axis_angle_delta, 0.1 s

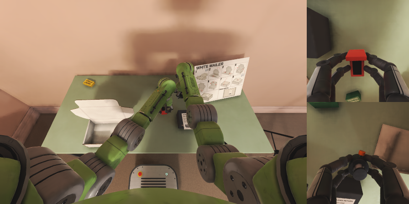R 636 -211 96, 6 -14 -99, 41 -90 15, 24, tips 19 -19 146, 18 21 146, -18 24 146, -18 -24 146. L 510 -70 82, 0 0 -100, -7 100 0, 32, tips 19 21 147, 18 -27 146, -18 -25 146, -18 23 146. Base. Head 0 57. Camera 104 -1 816, 54 0 -84, 0 -100 0

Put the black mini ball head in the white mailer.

right position: -0.7 -0.2 0.4; rotation: 0.01 0.01 1.00 4.0; gripper: 0.9; thumb: -0.1 1.5 -0.5; index: 0.0 -2.1 -0.8; middle: 0.0 -2.3 -0.8; ring: 0.0 2.3 -0.8
left position: -0.8 0.9 0.3; gripper: 1.7; thumb: 0.0 -1.7 -0.6; index: 0.0 2.4 -0.8; middle: 0.0 2.4 -0.9; ring: 0.0 -2.2 -0.8
